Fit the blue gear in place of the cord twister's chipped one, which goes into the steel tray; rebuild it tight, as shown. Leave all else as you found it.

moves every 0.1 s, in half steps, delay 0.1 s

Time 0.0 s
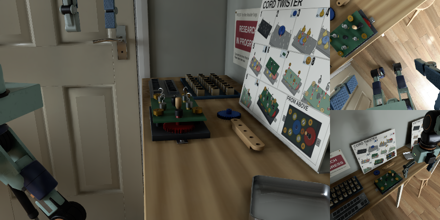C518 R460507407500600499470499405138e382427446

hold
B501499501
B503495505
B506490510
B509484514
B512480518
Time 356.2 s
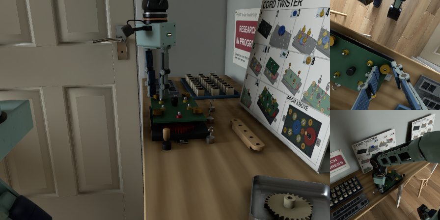C518 R491551452500600500424500565034e422434424

R500500500500398500500
R500500498500398500500
R500500500500396500500
R500500500502398500500
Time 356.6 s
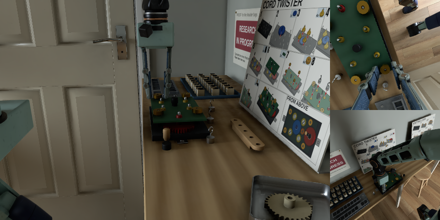C518 R491551452500600500400500493034e424434421

R500500500502398500500
R500500500500396500500
R498500500500396500500
R500500500500396500500
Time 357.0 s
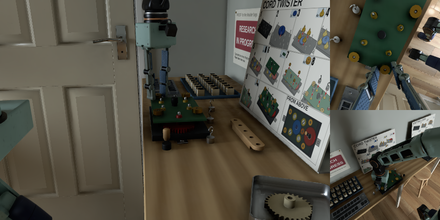C518 R491551452500600500434499424034e426434418

R500500500502398500500
R500500500502398500500
R500500500500396500500
R500500500500398498500
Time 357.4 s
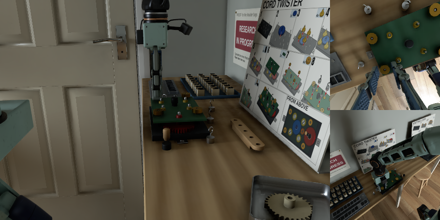C518 R491551452500600500506500400034e427434414

R500500500500396500500
R498500500500398500500
R500500500500396500500
R500500500502396500500
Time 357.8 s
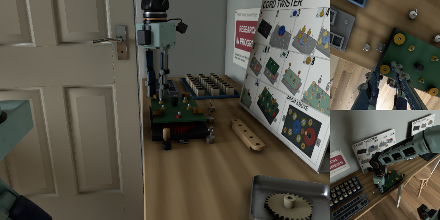C518 R491551452500600499575499434034e429434412

R500500500502398500500
R500500500500422500500
R500500500500462500500
hold
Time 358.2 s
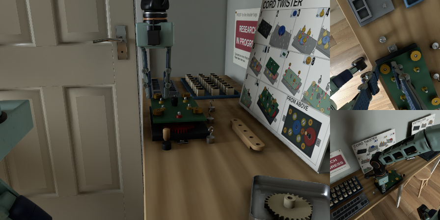C518 R491550452500600500600500493034e431434409

hold
R500500500500500500480
hold
hold
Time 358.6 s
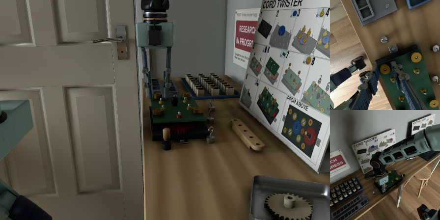C518 R491550452500600500600500495030e431434408

hold
hold
hold
R500500500500526500500
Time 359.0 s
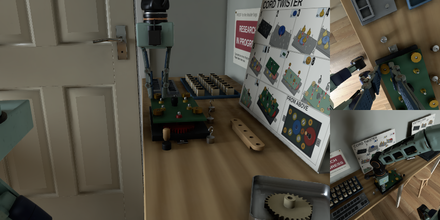C518 R491550452500600500600500495022e431434408

R500500500500570500500
R500500500498598500500
R500500500498608500500
R500500500500606500500
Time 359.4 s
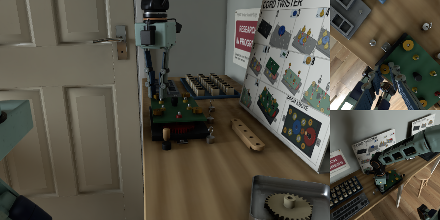C518 R491551452500600500582500443022e430434410

R500500500500608500500
R500500500500608502500
R500500500500608502500
R500500500500608500500
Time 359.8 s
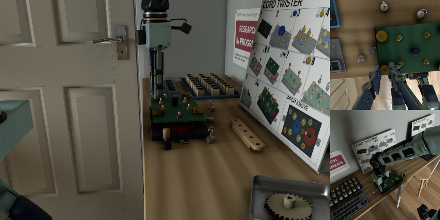C518 R491551452500600500514500401022e428434414

R500500500500606500500
R500500500500592500500
R500500500500564500500
R500500500500544502500
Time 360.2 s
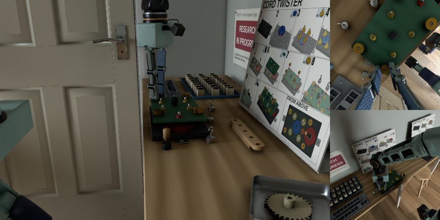C518 R491551452500600500445500416022e426433416

R500500500500536502500
R500500500498534500500
R500500500498534500500
R500500500500534500500
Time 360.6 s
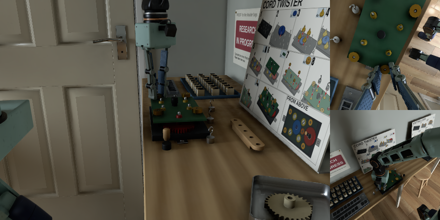C518 R491551452500600500424500435022e425434418

R500500500500534500500
R500500500500536500500
R500500500500534500500
R500500500500534500500
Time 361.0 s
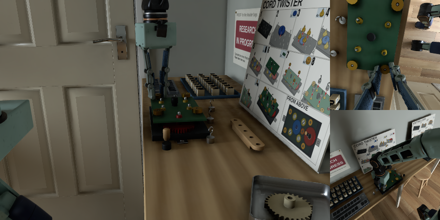C518 R491551452500600500410500457022e425434419

R500500500500534502500
R500500500500534502500
R500500500500534500500
R500500500500534500500
